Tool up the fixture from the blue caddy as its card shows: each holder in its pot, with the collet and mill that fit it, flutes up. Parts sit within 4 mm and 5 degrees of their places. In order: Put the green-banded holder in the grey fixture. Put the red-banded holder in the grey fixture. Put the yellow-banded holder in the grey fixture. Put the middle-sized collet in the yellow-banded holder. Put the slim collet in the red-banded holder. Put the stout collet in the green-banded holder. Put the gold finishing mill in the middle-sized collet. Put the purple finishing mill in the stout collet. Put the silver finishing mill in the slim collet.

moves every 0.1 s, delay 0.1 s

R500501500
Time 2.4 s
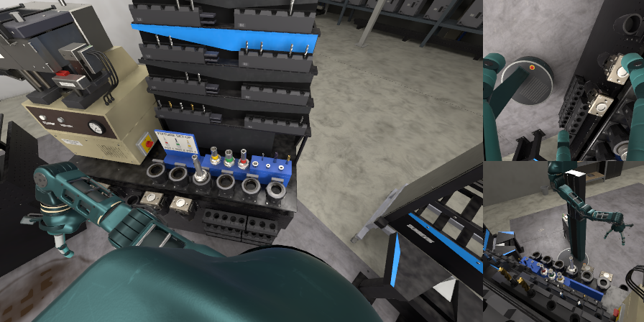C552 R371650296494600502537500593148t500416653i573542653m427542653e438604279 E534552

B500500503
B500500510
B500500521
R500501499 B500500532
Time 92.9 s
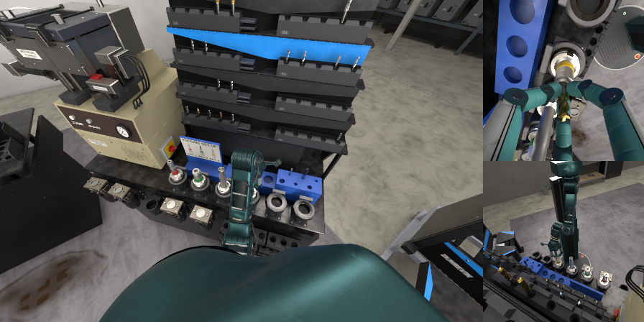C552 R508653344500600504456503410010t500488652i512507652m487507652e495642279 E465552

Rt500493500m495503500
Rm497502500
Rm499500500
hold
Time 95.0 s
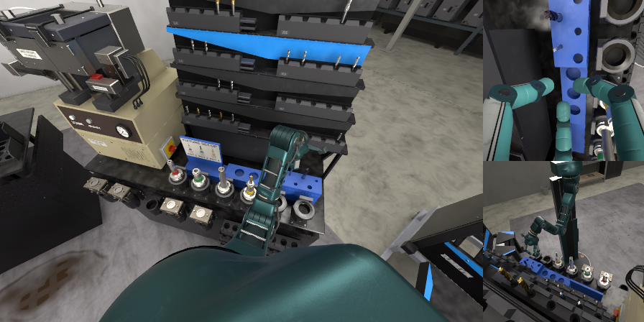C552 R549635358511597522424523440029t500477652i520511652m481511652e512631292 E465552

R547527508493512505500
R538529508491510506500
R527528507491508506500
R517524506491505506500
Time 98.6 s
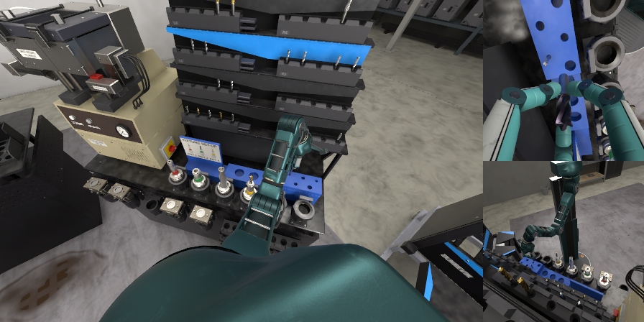C552 R548643360501600501416501446010t500488652i512507652m488507652e515624300 E465552

R445488501499492501500
R444490502500492500500
R443492503500492500500
R443493504500491501500
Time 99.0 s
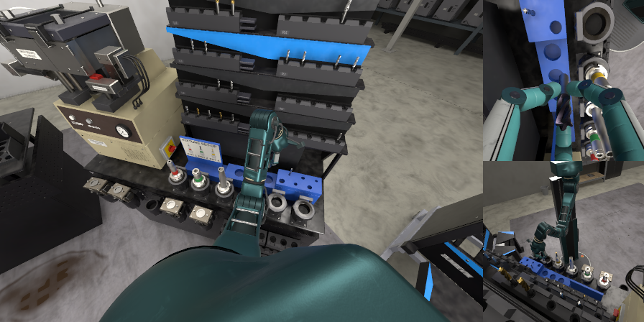C552 R526637360501600501422501437010t500488652i512507652m488507652e504625302 E465552

R444493505499491501500
R445493505499491500500
R445493504500492500500
R445493503500492501500
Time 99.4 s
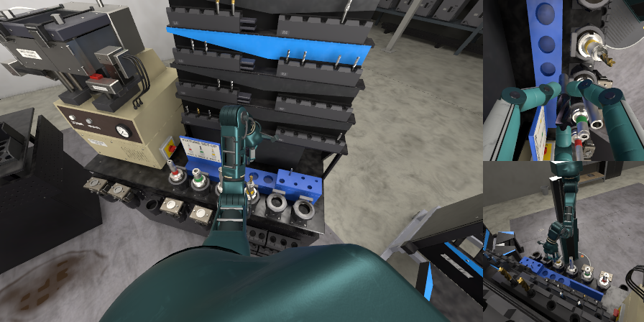C552 R502635363501600500431501428010t500488652i512507652m488507652e492625304 E465552

R445492502500492501500
R445492501500492500500
R445494500500493500500
R444497499500494500500
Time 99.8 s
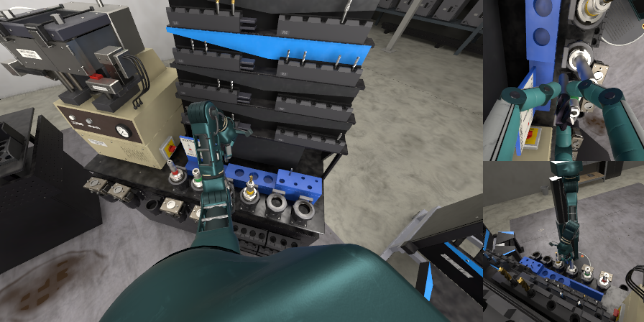C552 R480631363501600500440501420010t500488652i512507652m488507652e479623305 E465552

R445502497500494501500
R447508496500494501500
R453514495500495500500
R461517495500497500500
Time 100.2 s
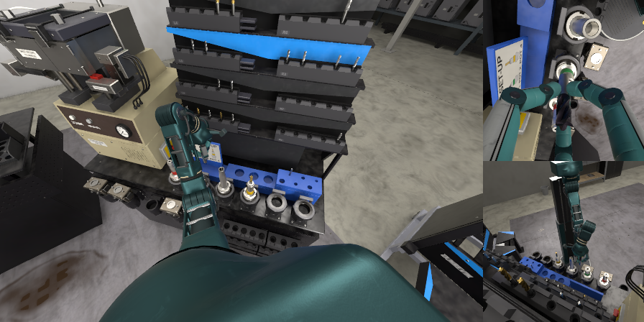C552 R457633362500600500446500416010t500488652i512507652m488507652e467621303 E465552

R473518496500498501500
R484517498500498501500
R493514499
R498510499
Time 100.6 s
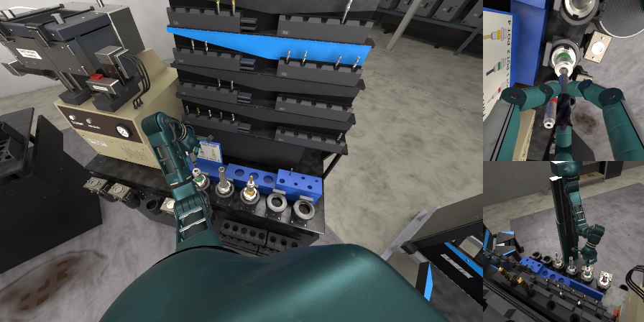C552 R447640361500600500449500414010t500488652i512507652m488507652e462622299 E465552

hold
hold
R499500500
hold
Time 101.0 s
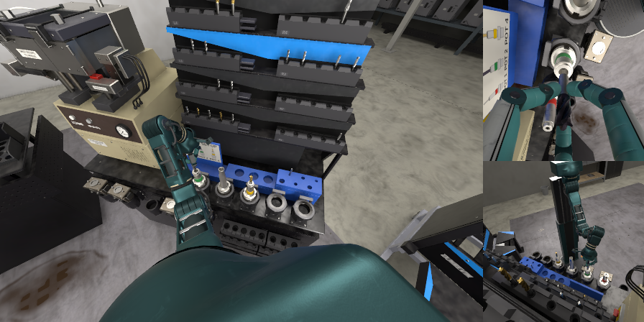C552 R447642361500600500449500414010t500488652i512507652m488507652e462623298 E465552

hold
R501504500
R501508500
R501511500
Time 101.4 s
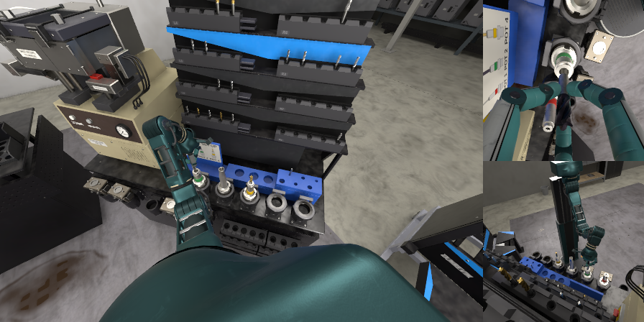C552 R446643361500600500449500414010t500488652i512507652m488507652e462623298 E465552

R500510500
R500508500
R500507499
R500506499
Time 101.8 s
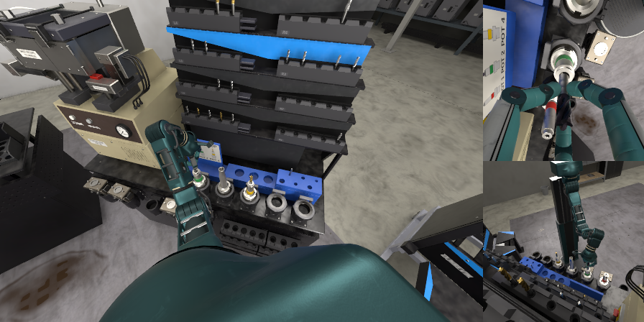C552 R446647361500600500449500414010t500488652i512507652m488507652e463625297 E465552

R500505499
R500502500
hold
hold
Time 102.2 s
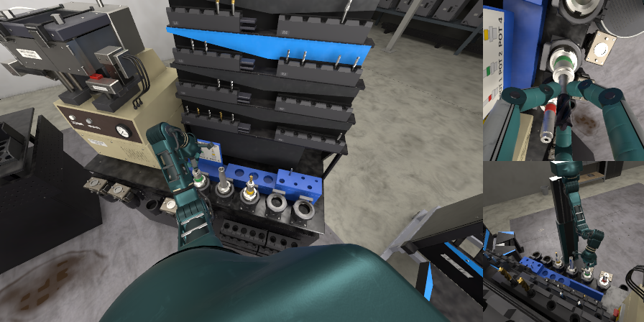C552 R446649361500600500449500414010t500488652i512507652m488507652e463626296 E465552

R500505500
R500510500
R500514499t500512494i483491490m516491491
R500515500
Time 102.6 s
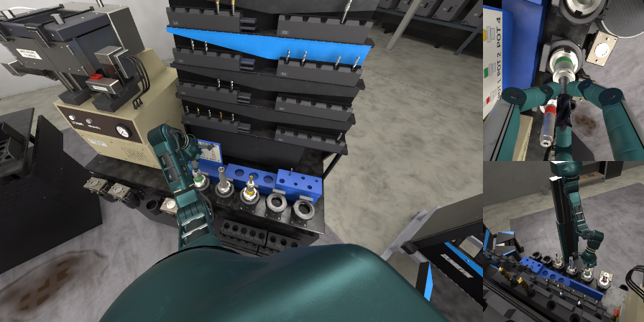C552 R446651361500600500449500414010t500488652i512507652m488507652e464626296 E465552

R500513500
R500509500t500509495i487493493m512493493
Rt500503499i496498498m504498498
Rt500499500i501500500m499500500
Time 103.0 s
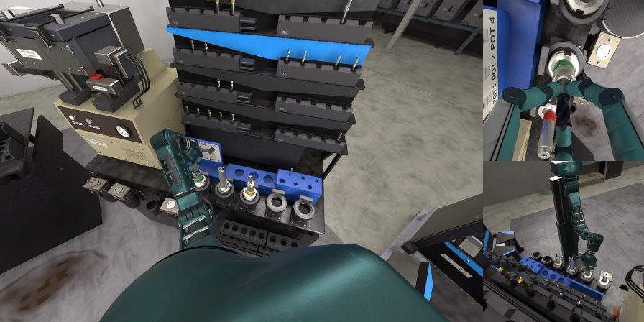C552 R447656361500600500449500414010t500487652i512507652m488507652e464628294 E465552

Rt500499500m499501500
R500502500t500498500i501501500m499501500
Rt500498500i502501500m498501500
Rt500494500i505503500m495503500
Rt500494500i506503499
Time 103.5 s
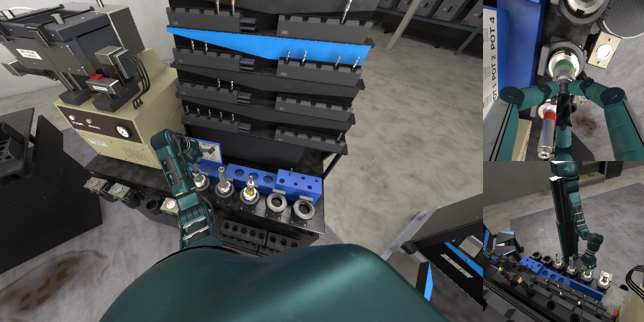C552 R447656361500600500449500414015t500485652i514508653m486508653e465628294 E465552

hold
Ri502501500
Rt500499500
hold
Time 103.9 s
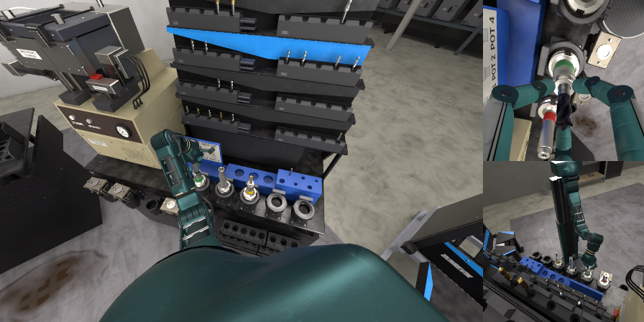C552 R447656361500600500449500414027t500479652i519511653m481511653e464628294 E465552

hold
R500496500
R500489500
R500478500
R500469500
R500465500
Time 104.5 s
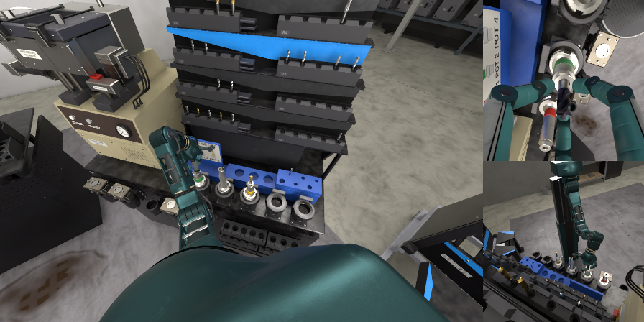C552 R447651361500600500449500414027t500478652i519511653m481511653e464627295 E465552

R503466500501500500500t500502500i497499500m503498500
R515469501505500501500t500502499i496498498m504498498
R529474502509501503500t500506498i491495496m509495496
R544481502513503504500t500501500i499499499m502499499
